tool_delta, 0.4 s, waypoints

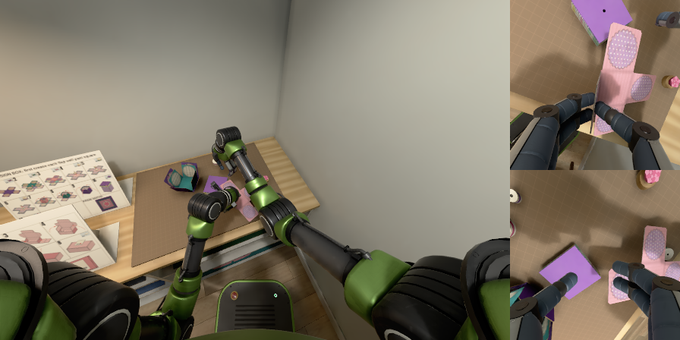R -140 660 519, 7 99 -9, 79 -11 -60, 45, tips 0 -31 146, 12 30 146, -12 31 147. L -101 662 340, -3 95 31, 74 -19 65, 0, tips 0 7 145, 12 -7 146, -12 -8 146. Base. Head 0 52. Camera 807, 0 79 62, 100 0 0

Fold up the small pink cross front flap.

R500500500501500500501t500499500i500500500m500501500 L500501501499500500500t500491496i500508496m500507497 B463509625
